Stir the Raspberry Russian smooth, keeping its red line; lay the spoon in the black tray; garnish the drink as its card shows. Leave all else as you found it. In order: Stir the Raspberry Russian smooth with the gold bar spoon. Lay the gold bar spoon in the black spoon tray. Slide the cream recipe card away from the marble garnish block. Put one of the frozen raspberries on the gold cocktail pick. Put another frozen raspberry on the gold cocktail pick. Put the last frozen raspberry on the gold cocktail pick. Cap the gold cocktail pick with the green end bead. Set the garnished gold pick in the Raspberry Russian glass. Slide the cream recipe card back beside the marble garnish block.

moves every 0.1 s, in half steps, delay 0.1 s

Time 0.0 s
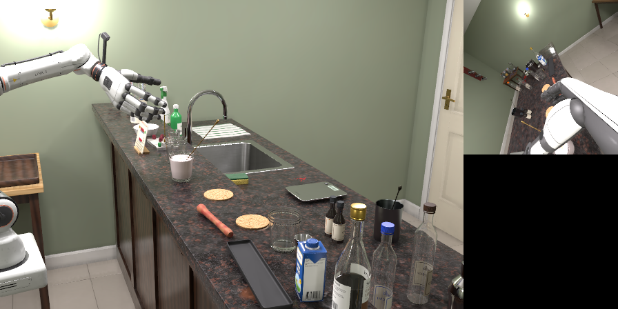C517 R443579679590531531520533408136t521485675i530648677m506649678r482650673l460647646e303579624

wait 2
Ri501500500m501500500r500485502l500497502
Ri503500500m502500500r501441491l502469509
Rm503500500r502417458l509424494
Ri502501500r503434425l510416453
Rr501474440l505452435
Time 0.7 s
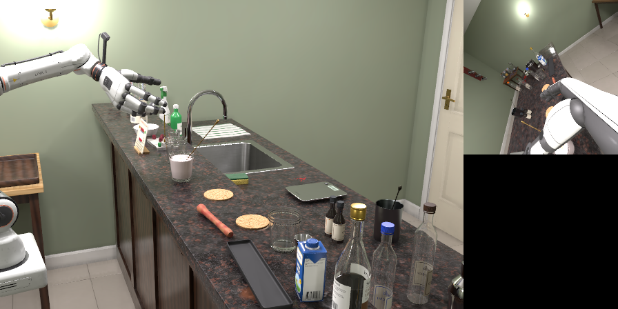C517 R443579679590531531520533408136t521485675i533648677m508649678r484570643l467583648e303579624

Rr501495474l502489452
R501500498r501500497l500500484
Ri501499500r501500494l501501494
R501504498499502502500t500506502i501494501m500494500
R502508501499504502500t500511501i500490500m500488500
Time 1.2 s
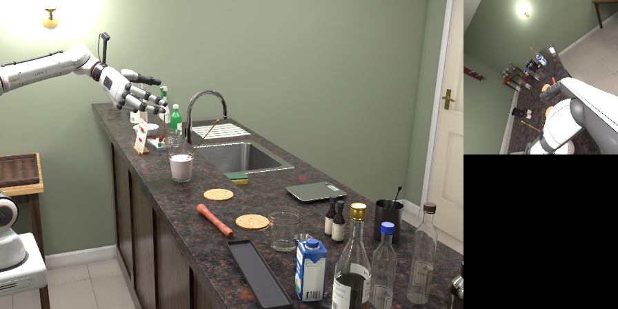C517 R443579679590531531520533408136t521484675i534644678m509649678r486557596l470555586e303579624

R508518501496510505500t500511501i500494499m500488500l500500499
R513532501492518508500t500511500i500496498m500488500
R518544504491524511500t500511500i500493499m500488500
R520550504490526513500t500511500i500489500m500488500
R522552505490528513500t500511500i500489500m500488500
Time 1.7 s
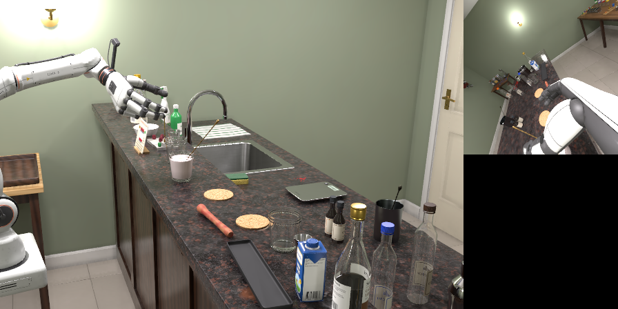C517 R446588679591540515504528404104t522504677i533630678m509628678r486557594l469556585e310577630

R522554505488530512500t500511500i500489500m500488500
R524556504488528512500t500510500i500489500m500488500
R524556504490528513500t500509500i500489500m500488500
R521550503490528513500t500509500i500488500m500488500
R519546502491524511500t500509500i500488500m500488500
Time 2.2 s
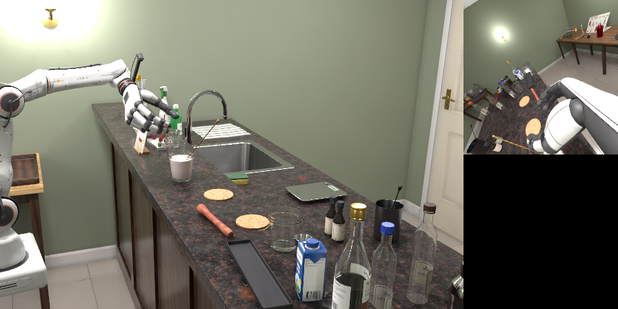C517 R452604679584552484473515405065t522521677i533609678m509606678r486557594l469556585e331580651

R515536500492518508500t500510500i500488500m500488500
R512524499493512506500t500510500i500487500m500488500
R505510498497506503500t500511500i500488500m500495500
Rt500511500i500494500m500495500
Rt500500499m500498500
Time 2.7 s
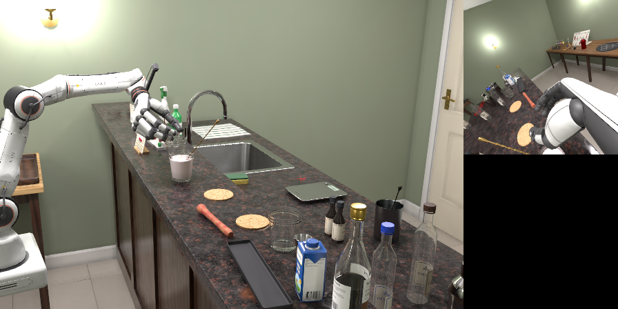C517 R454611679579555473463509408032t522538677i533590678m509592678r486557594l469556585e339583657

Rt500504499i500496499m500495499r500500499l501500499
Rt500503500i500498500m500499500r500499500l501500500
Rr500500501
R497498497t500504500i500501500r500500501
R495496496t500505499i500498499m500498499r500500499l500500499
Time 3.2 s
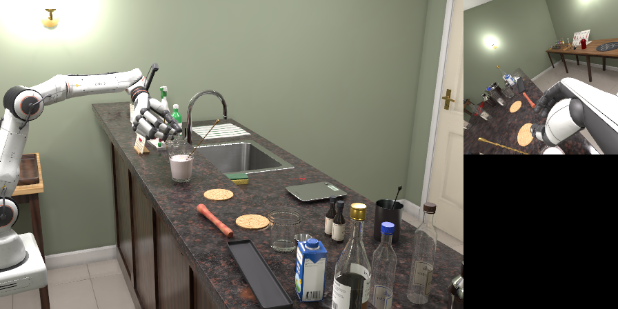C517 R454611679579555474463509408026t522542677i533589678m509589678r486557594l470556585e339583657

Rt499502500i500501500m500501500r500500499l500499500
Ri500501500m500501500r499500500l500500501
Rr500500501l500500501
R500498496
Rt501490500i498497500m498496500r500497499l502498499
R499498497t502489501i497493498m498493497r500497499
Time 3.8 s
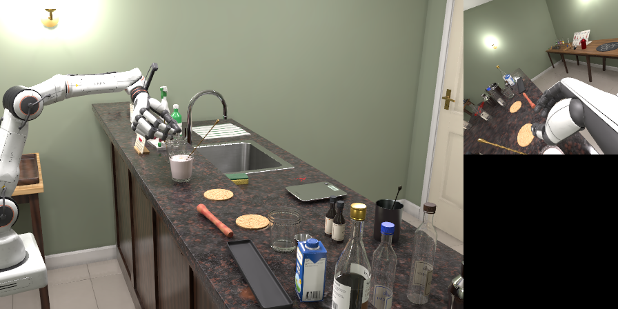C517 R454610679579555474463509408026t521542677i533588678m508588678r486556594l470555585e338583657

Rt501488501i498493498m499493497r500497499l501498499
Rt499488500i499493498m499493497r500497499l501498499
Rt499490500i499493498m499493497r500497499
Rt499493499i499493497m500493496r500497499l502499500
Rt500497500i499493497m500493496r500497500l501499501
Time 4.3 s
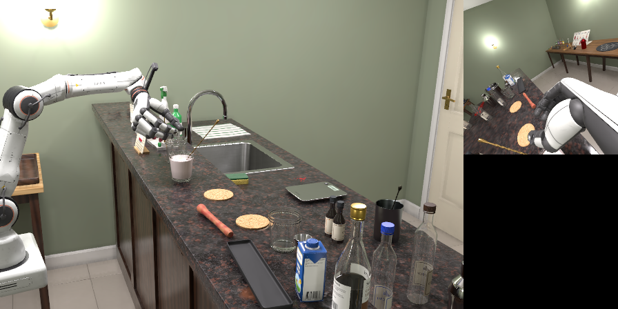C517 R454610679579555474463509408031t521524677i530577675m506577673r486551593l471552583e338583657

Ri500493497m500493496l501499501
Ri500493497m500494496r500498501l501499501
Ri499493497m501494496l501499501
Ri499493497m501494496r500498501l501499502
Ri499494497m500494496r500498501
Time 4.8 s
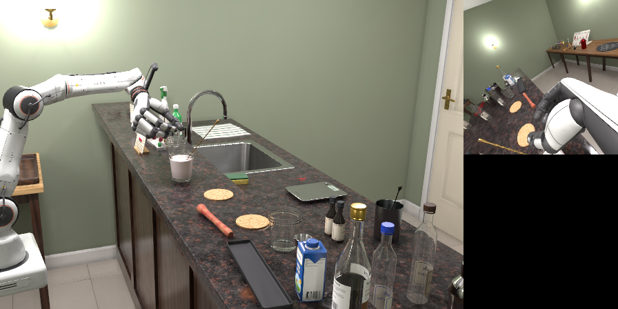C517 R454610679579555474463509408023t521522677i529566670m507566666r487548594l471550585e338583657

Rt500499500i500496497m500496496r500499501l502500502
R501500498l502500502
R507502499i500498498m500499499
R514504502t500499500l501499501
R528510506499500502500l501499501
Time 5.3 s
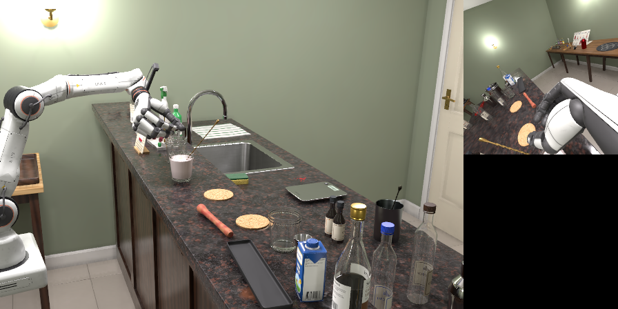C517 R455611679579555474463509408018t521521677i529560665m507561662r487547596l472549587e339583657

R542516510
R553520513497498501500t500499500l502500501
R556520512
R550520505498498499500
R542520499l501500501
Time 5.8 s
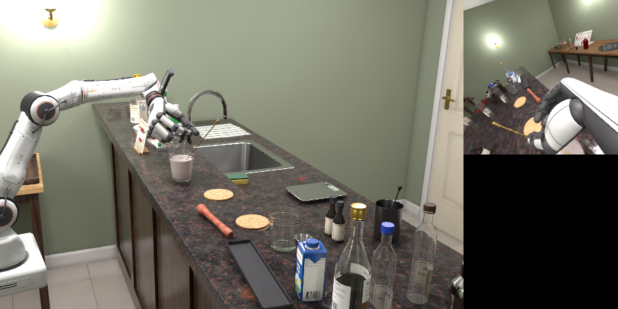C517 R470616682578556473463507407019t521520677i529559665m507561662r487547596l472548587e351590665

R532518492
R525516489500498500500
R518512488
R510508491
R504502495
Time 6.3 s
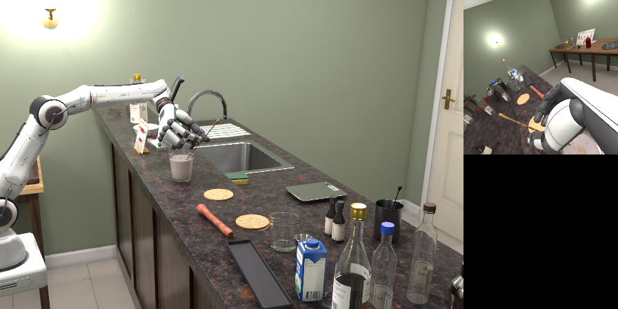C517 R477621681579556473463507407019t521520677i529559665m507561662r487547596l472548588e355592666

hold
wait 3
R501500503
R504500506500498500500
R504500506
R501498503
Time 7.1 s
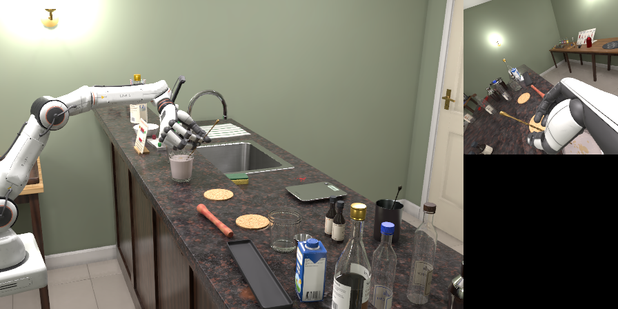C517 R478621682579556474464507407019t521520677i529559665m507561662r487547596l472548588e356593667

hold
hold
hold
Rt496507501
Rt495506501
Rt497507501
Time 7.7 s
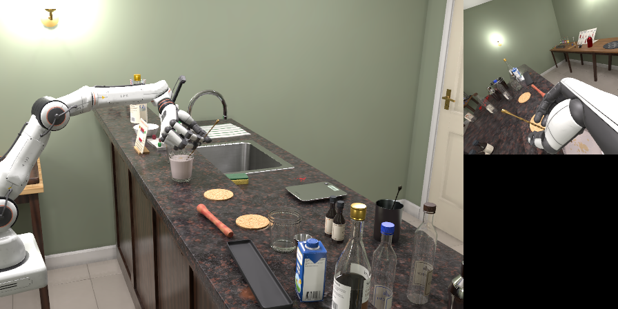C517 R478621682579556474465507407014t518525678i529559665m507561662r487547596l472548588e356593667

Rt500510500
Rt501511500
Rt501511499
Rt502511499
Rt502510499
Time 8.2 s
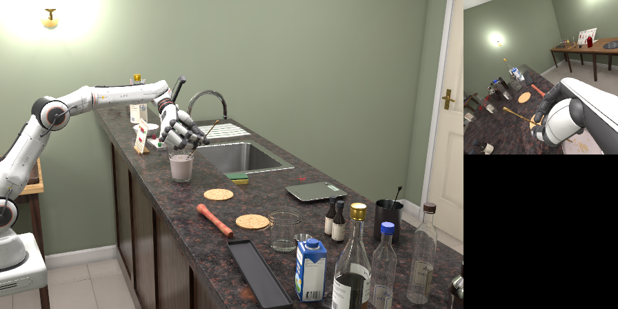C517 R478621682579556474465507407000t518539678i529559665m507561662r487547596l472548588e356593667

Rt502509499i500499499
Rt502509499i500498498
Rt502510499i500496497m500499500
Ri499494496m500498499
Ri499495497m501497498
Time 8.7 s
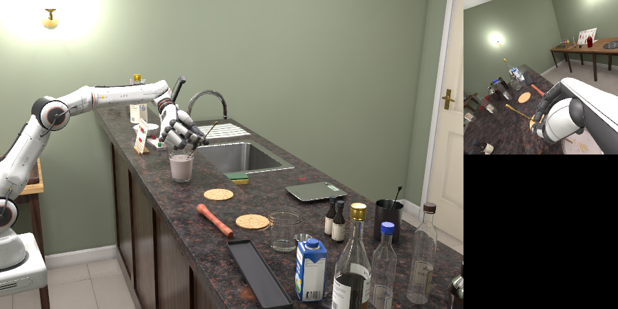C517 R478621682579556474465507407000t519544678i530561665m506562662r487547596l472548588e356593667

Rt501509498m501496498
R501498498
R503492497
R506486496499500497500
R510480493
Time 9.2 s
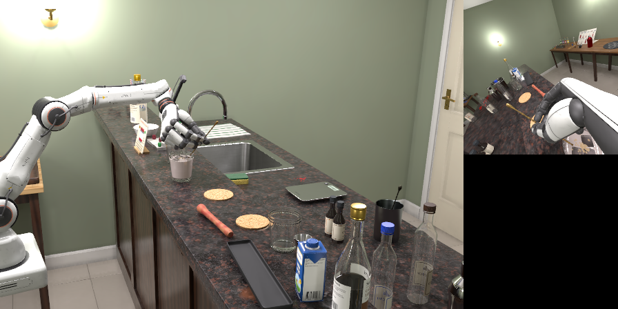C517 R479620682579555474464507407000t519543678i529560665m507560662r487547596l472548588e356594667

R511478494499500497500
R503476499497500492500
R490476502494502489500
R482474505492502483500
R479476508491502481500
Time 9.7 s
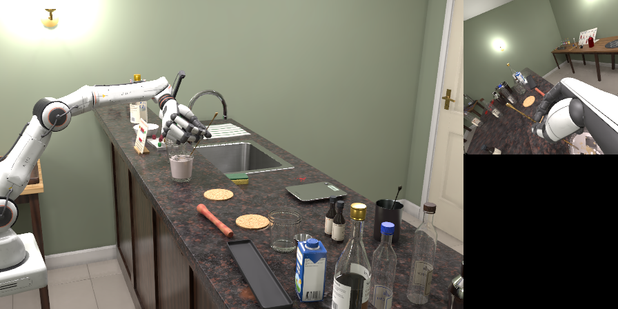C517 R479614682582549471464506407000t519543678i529560665m507560662r487547596l472548588e356594668

R476478509489502480500
R477480507489504480500
R477484507490504483500
R477486507490502483500
R476486509491502481500
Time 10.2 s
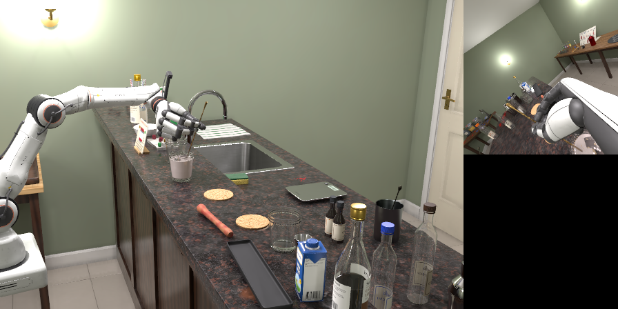C517 R473608685590528466463503407000t519543678i529560665m507560662r487547596l472548588e351591668

R476488509491504481500
R477494507490504483500
R479496508490502483500
R485494504493502486500
R491496500497502492500
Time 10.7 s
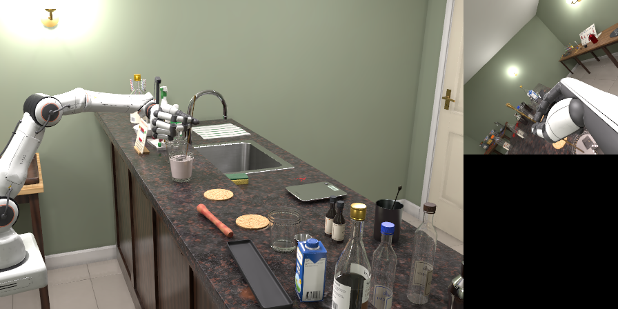C517 R468604688592510462462501408000t519543678i529560665m507560662r487547596l472548588e349591669

R496498498
hold
hold
hold
hold
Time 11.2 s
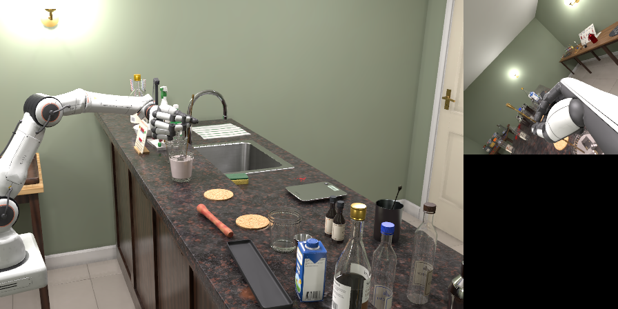C517 R467604688592509462462501408000t519543678i529560665m507560662r487547596l472548588e349591670

hold
hold
hold
hold
hold
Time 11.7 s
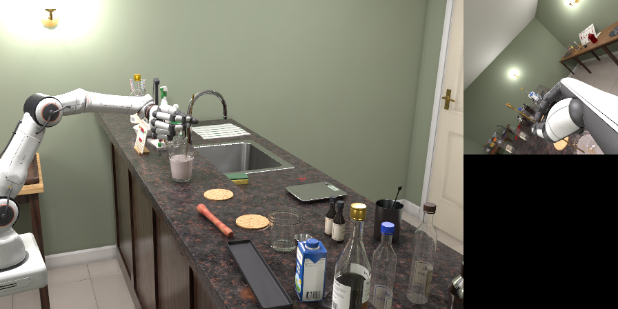C517 R467604688592509462462501408000t519543678i529560665m507560662r487547596l472548588e349591670

hold
hold
hold
hold
hold
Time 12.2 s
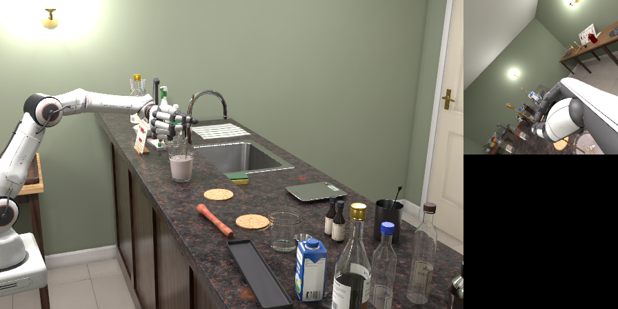C517 R467604688592509462462501408000t519543678i529560665m507560662r487547596l472548588e349591670

hold
hold
hold
hold
hold
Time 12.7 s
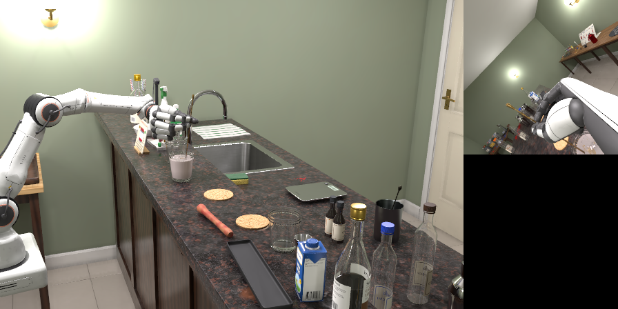C517 R467604688592509462462501408000t519543678i529560665m507560662r487547596l472548588e349591670

R488498484
R477496472
R467496481
R462498501
R471498522
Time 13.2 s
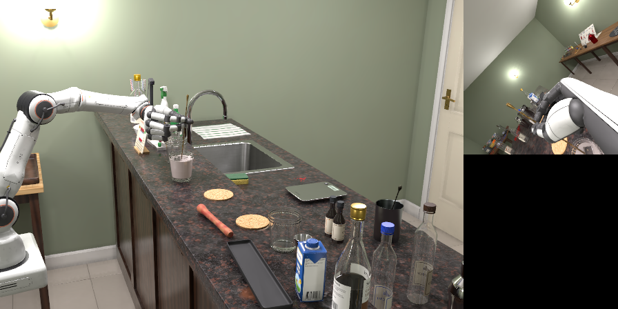C517 R462604685592509462462501408000t519543678i529560665m507560662r487547596l472548588e345588666

R485498533
R507500534
R523500528
R535498509
R537496490
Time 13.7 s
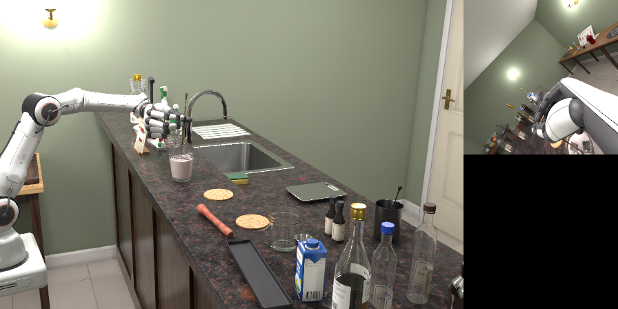C517 R463604693592509461461501408000t519543678i529560665m507560662r487547596l472548588e347591671

R526496472
R511498461
R492498459
R475498467
R463498484
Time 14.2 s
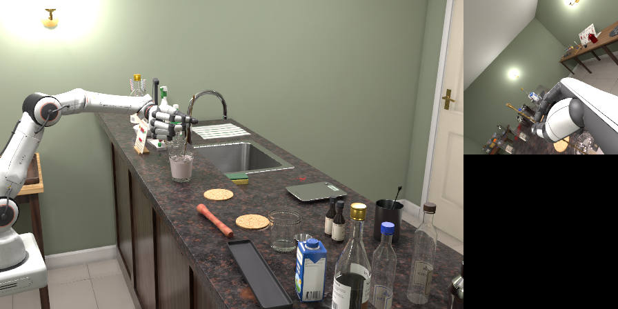C517 R466604685592509462462501408000t519543678i529560665m507559661r487547596l472548588e348591669

R461498504
R471498522
R485500533
R507500534
R523500528
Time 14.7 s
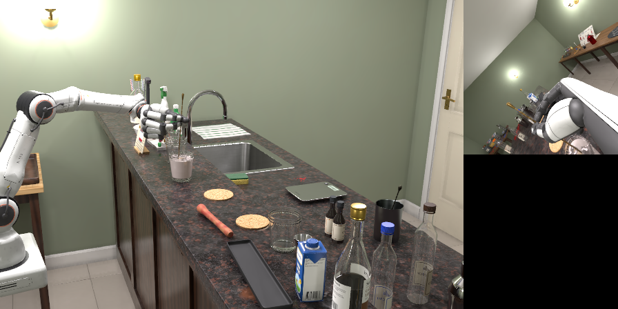C517 R460604691592509462462501408000t520543678i529560665m507560662r487547596l472548588e346590670

R535498509
R537496490
R526496472
R511498461
R492498459
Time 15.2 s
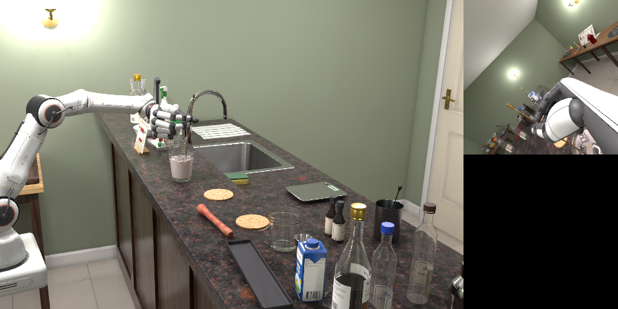C517 R468604689592509461461501408000t520543678i529560665m507560662r487547596l472548588e350593672

R475498467
R461498485
R461498504
R471498522
R485500533
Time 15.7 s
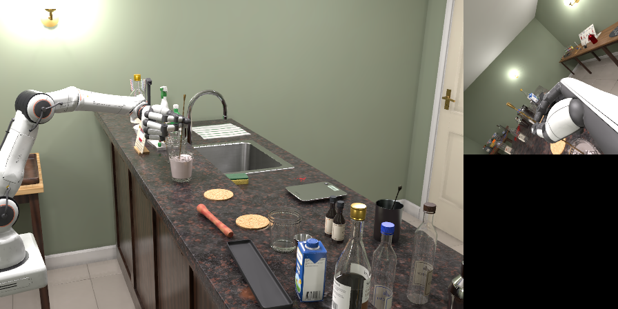C517 R460604687592509462462501407000t520543678i529560665m507560662r487547596l472548588e344588667

R507498534
R525500528
R535498509
R535498489
R526496472
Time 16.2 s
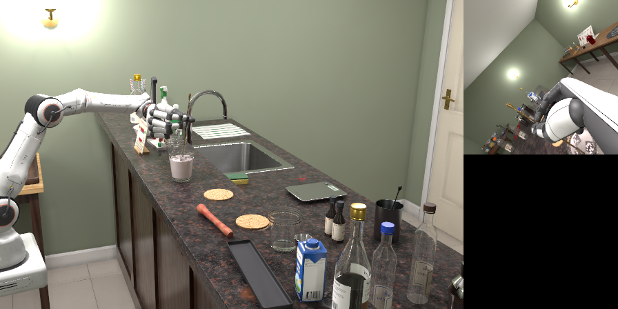C517 R466604692592509461461501408000t520543678i529560665m507560662r487547596l472548588e350593672

R511498461
R492496459
R475496467
R463498486
R461500504
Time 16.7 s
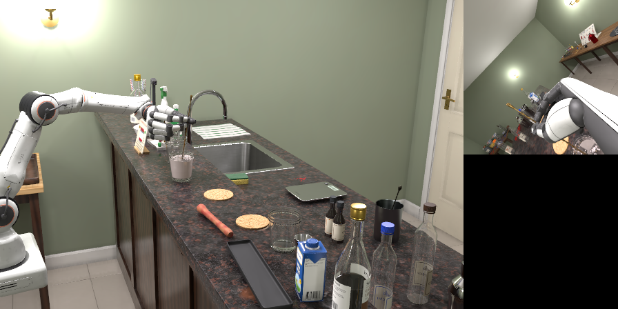C517 R463604684592509462462501408000t520543678i529560665m507560662r487547596l472548588e345588666

R471500522
R485500533
R507498534
R523498528
R535498509
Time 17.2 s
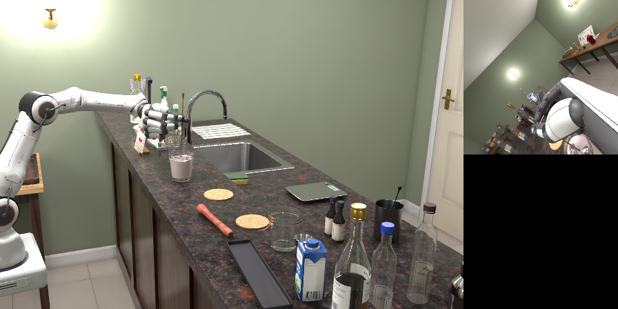C517 R462604692592509462461501408000t519543678i529560665m507560662r487547596l472548588e347591671

R537498490
R526498470
R511498461
R491496461
R474496469
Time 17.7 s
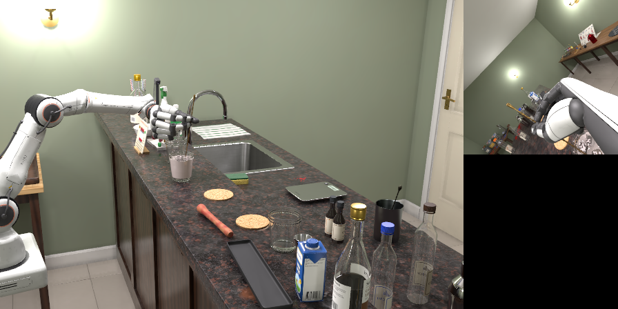C517 R467604686592509462462501408000t519543678i529560665m507559661r487547596l472548588e348591669

R462498483
R460500502
R471498522
R487498534
R506500536
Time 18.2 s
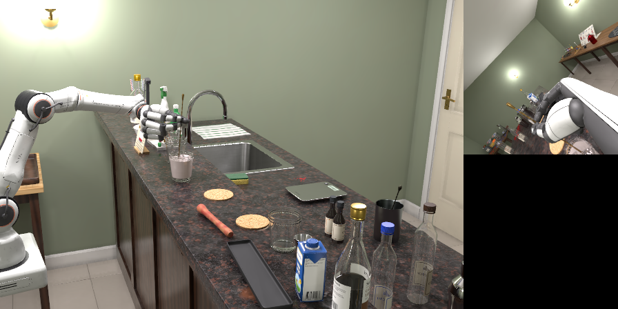C517 R459604688592509462462501408000t519543678i529560665m507560662r487547596l472548588e344588666

R523500528
R535498509
R535498489
R523498473
R507496464
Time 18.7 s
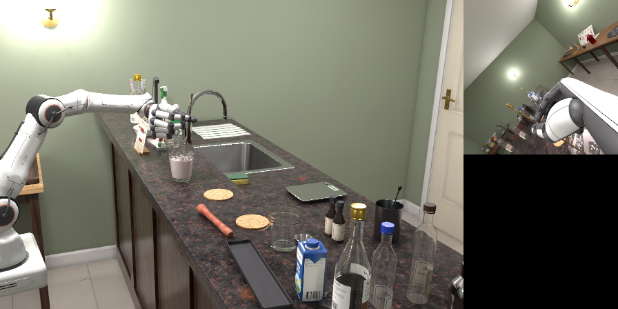C517 R467604691592509461461501408000t519543678i529560665m507560662r487547596l472548588e350593672

R499496473
hold
R499500497
hold
hold
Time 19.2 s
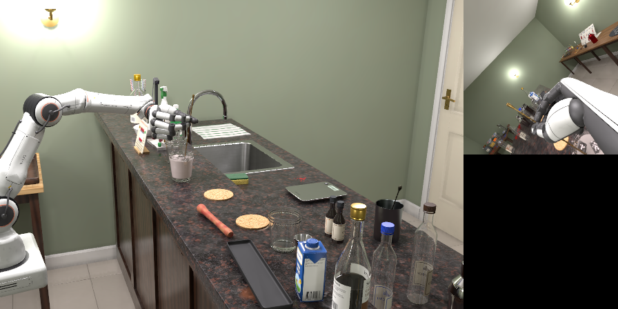C517 R467604688592509462462501408000t519543678i529560665m507559661r487547596l472548588e349591670

hold
hold
hold
hold
hold
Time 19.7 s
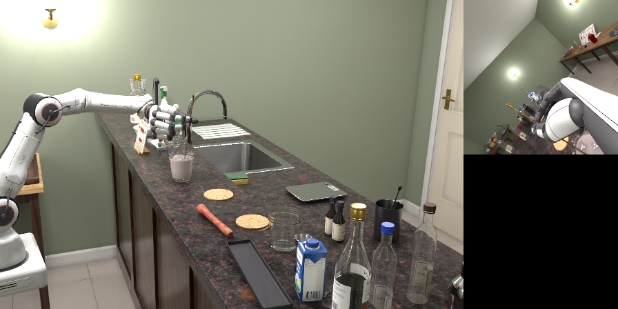C517 R467604687592509462462501408000t519543678i529560665m507559661r487547596l472548588e349591670

hold
R489498484
R479498473
R467496481
R462498501
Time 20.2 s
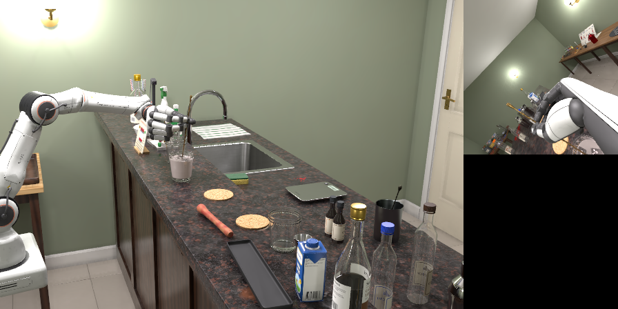C517 R464604684592509462462501408000t520543678i529560665m507559661r487547596l472548588e347589667

R471498522
R485500535
R506498536
R523500528
R536498507
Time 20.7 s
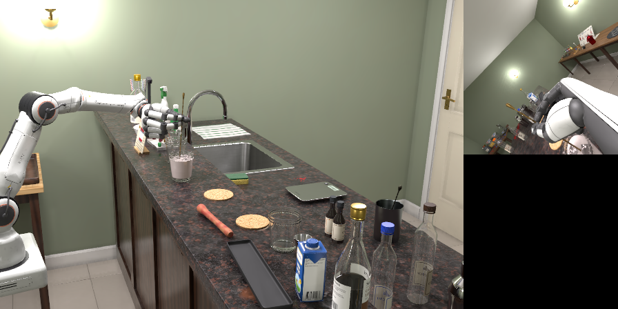C517 R462604693592510462461501408000t519543678i529559664m507560662r487547596l472548588e347591671

R538498488i500499500m500501500
R527496473m500501499
R510498463i500498500m500501499
R489496460i500496498
R475496467m500499500
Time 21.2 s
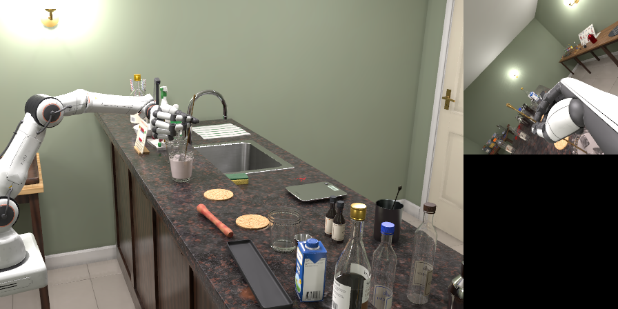C517 R468604687592509462461501408000t519544678i529561666m507562661r487547596l472548588e350592670

R463498484t500509498i499494496m500498501
R461500504
R470498524
R485500533
R508500532
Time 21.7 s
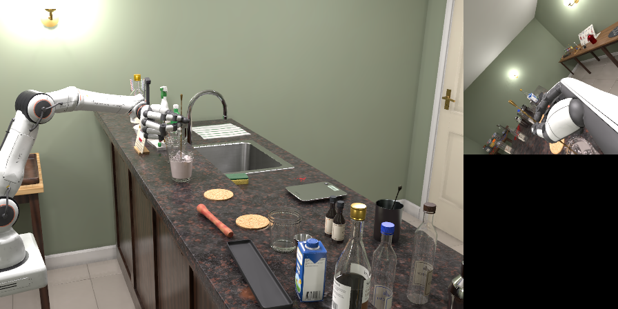C517 R459604688592509462462501408000t520543678i529560666m507560662r487547596l472548588e344588667

R524500526
R533498508t501510498i499496498m500500499
R536496492i499497498
R527496473t502509498m500500498
R511498461i500497498
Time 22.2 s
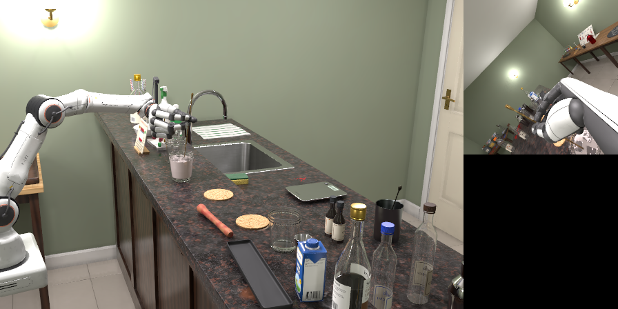C517 R468604690592509461461501408000t519543678i528560665m506562662r487547596l472548588e350593672

R490498458m501498499
R473498468
R463498486
R463498505
R471498522
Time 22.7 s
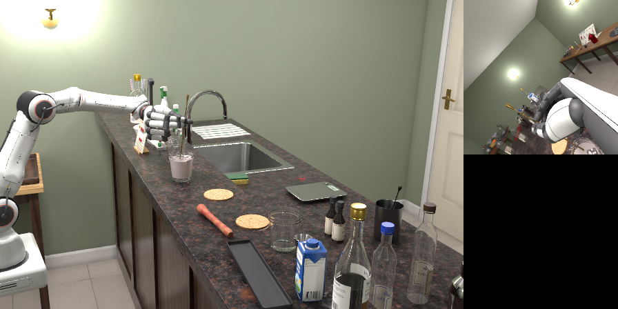C517 R461604685592509462462501407000t519544678i529560665m508562662r487547596l472548588e344588666

R486500531
R507498534
R523500528
R533498508
R537498490
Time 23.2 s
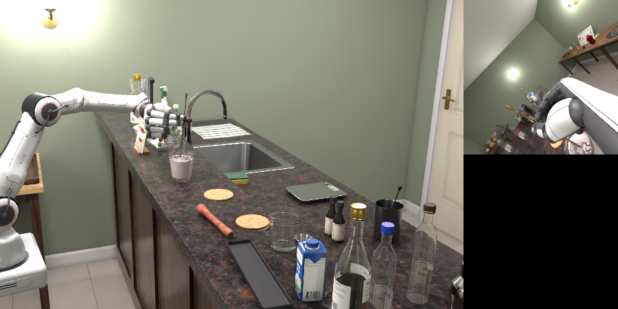C517 R463604693592509461461501408000t519544678i529560665m508562662r487547596l472548588e347591671

R523496473
R507498464
R499496473
hold
hold
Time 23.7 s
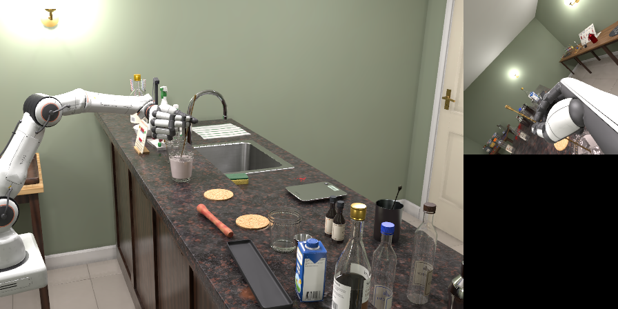C517 R467604687592509462462501408000t519544678i529560665m508562662r487547596l472548588e349591670

hold
hold
hold
hold
hold
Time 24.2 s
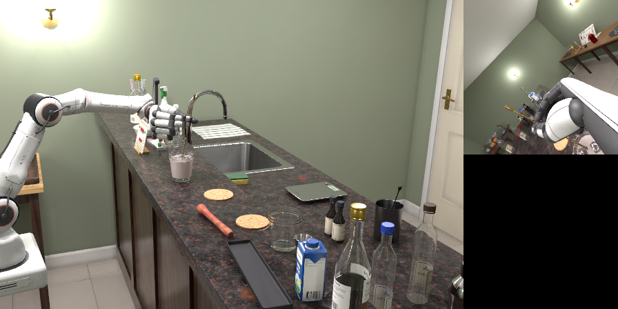C517 R467604688592509462462501408000t519544678i529560665m508562662r487547596l472548588e349591670

hold
hold
hold
hold
hold
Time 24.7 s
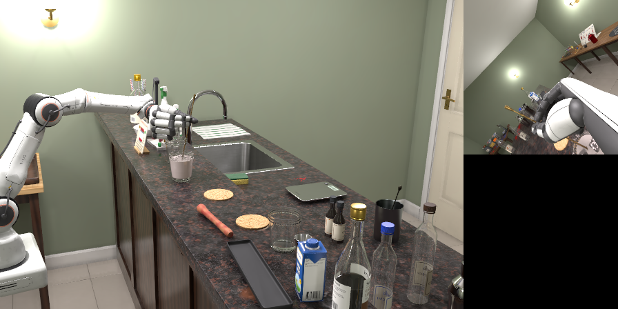C517 R467604688592509462462501408000t519544678i529560665m508562662r487547596l472548588e349591670

hold
hold
hold
hold
hold
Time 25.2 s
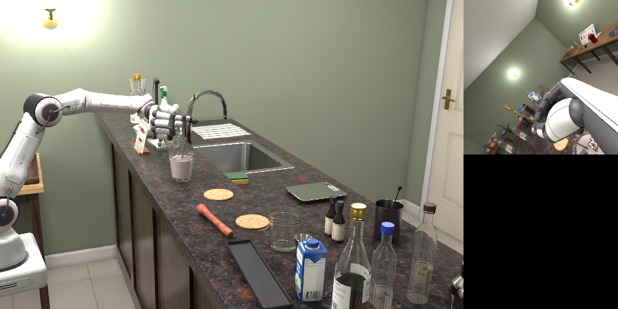C517 R467604688592509462462501408000t519544678i529560665m508562662r487547596l472548588e349591670

hold
hold
hold
hold
hold
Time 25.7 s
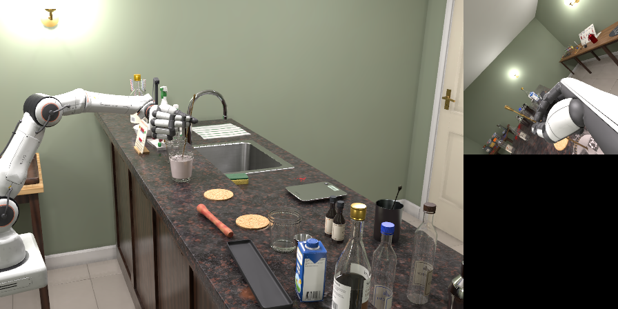C517 R467604688592509462462501408000t519544678i529560665m508562662r487547596l472548588e349591670

hold
hold
hold
hold
hold
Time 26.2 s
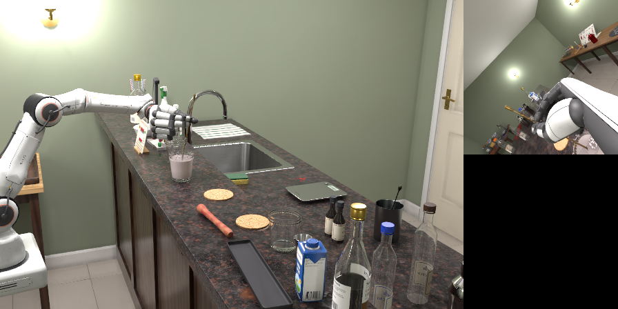C517 R467604688592509462462501408000t519544678i529560665m508562662r487547596l472548588e349591670

hold
hold
hold
hold
hold
